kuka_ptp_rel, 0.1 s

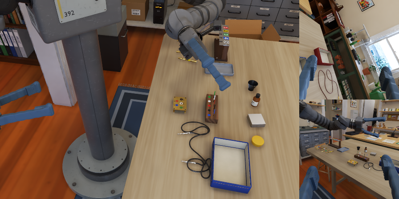R joints 4 39 17 109 -89 111 -109, 397 -250 245, 2 100 -7, 98 -1 21, 124. L joints 46 55 -59 134 10 -69 -33, 601 175 280, 97 -22 -8, -6 -59 81, 124. Camera 976 -288 742, -59 39 -70, 54 84 1

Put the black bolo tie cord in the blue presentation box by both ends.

L: PTP_REL {A1 0.56, A2 -1.52, A3 -1.54, A4 -0.55, A5 4.30, A6 -4.84, A7 -2.82}
